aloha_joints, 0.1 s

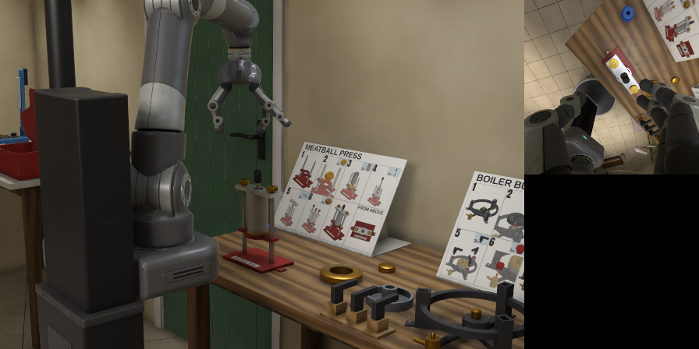R joints -42 13 -9 88 -27 95 44, 490 289 384, 1 -1 -100, 77 -64 1, 89, tips 0 -57 176, 30 55 178, 0 55 178, -30 123 159. Torso joints 718. Base. Camera -640 -1217 654, 61 76 -21, 78 -62 0
[-0.733, 0.222, -0.161, 1.532, -0.477, 1.660, 0.771, 0.58, 0.000, -0.057, 0.176, 0.030, 0.055, 0.178, 0.000, 0.055, 0.178, -0.030, 0.123, 0.159, 0.718, 0.000, 0.000, 0.000]

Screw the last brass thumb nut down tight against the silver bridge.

done
